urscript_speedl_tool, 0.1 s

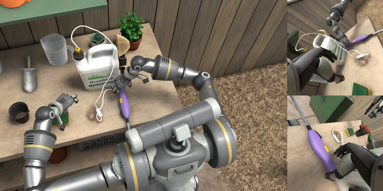R -11 1488 875, 5 98 18, -83 14 -54, 60, tips 13 3 104, 18 76 105, 4 76 105, -11 77 102, -22 75 92. L -245 1373 712, -1 95 31, -62 24 -75, 50, tips 12 -8 105, 20 -71 105, 5 -70 106, -8 -34 55, -18 -33 50. Camera 1556, 5 87 49, 100 -6 0

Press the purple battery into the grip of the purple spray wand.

speedl(in_tool([0.064, -0.047, -0.109, -0.01, -0.04, 0.01]), a=5) # right
rq_move(65) # right
set_thumb([0.000, 0.000, 0.000]) # right
set_index([0.000, 0.000, 0.000]) # right
set_middle([0.000, 0.000, 0.000]) # right
set_ring([0.000, 0.000, 0.000]) # right
set_little([0.000, 0.000, 0.000]) # right
speedl(in_tool([0.000, 0.000, 0.000, 0.00, 0.00, 0.00]), a=5) # left
rq_move(98) # left
set_thumb([0.000, 0.000, 0.000]) # left
set_index([0.000, 0.000, 0.000]) # left
set_middle([0.000, 0.000, 0.000]) # left
set_ring([0.000, 0.000, 0.000]) # left
set_little([0.000, 0.000, 0.000]) # left
